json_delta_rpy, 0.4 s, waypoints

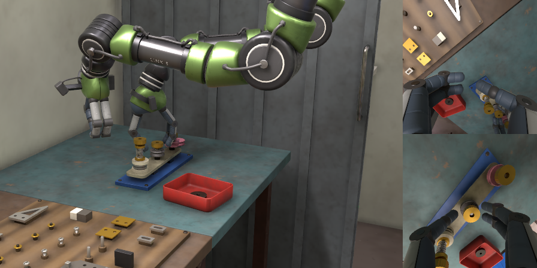R 570 -27 75, -12 -13 -98, -69 -70 18, 42, tips 0 -30 146, 12 29 146, -12 29 147. L 600 199 153, 0 0 -100, 73 -68 0, 19, tips 0 19 130, 12 -17 130, -12 -17 131. Base. Camera -99 1277 560, 37 -88 -30, -92 -39 2

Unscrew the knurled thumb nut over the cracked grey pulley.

{"right": {"position": {"x": -0.5, "y": -0.4, "z": 0.0}, "rotation": {"roll": 0.0, "pitch": -0.1, "yaw": 0.1}, "grip": 0.13, "thumb": {"thumb_x": 0.0, "thumb_y": 13.0, "thumb_z": 0.0}, "index": {"index_x": 0.0, "index_y": -13.0, "index_z": 0.0}, "middle": {"middle_x": 0.0, "middle_y": -13.0, "middle_z": 0.0}}, "left": {"position": {"x": -0.3, "y": -0.1, "z": 0.2}, "thumb": {"thumb_x": 0.0, "thumb_y": 0.2, "thumb_z": 0.1}, "index": {"index_x": 0.0, "index_y": -0.6, "index_z": -0.4}, "middle": {"middle_x": 0.0, "middle_y": 0.2, "middle_z": -0.4}}, "base": {"forward": -0.1, "left": -0.1, "turn_left": 0.0}}
